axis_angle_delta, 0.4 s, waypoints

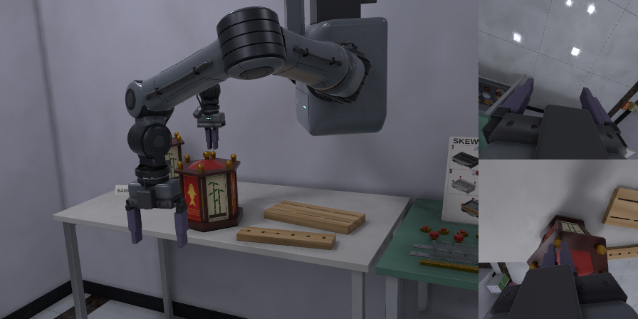R 348 -540 257, 0 0 -100, -94 34 0, 12. L 440 330 243, 0 0 -100, 94 -34 0, 94. Base. Camera 282 1315 628, -2 -97 -23, -100 3 -5

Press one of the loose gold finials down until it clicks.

right position: 0.0 0.0 -0.3; gripper: 0.0
base: 0.0 0.0 0.0
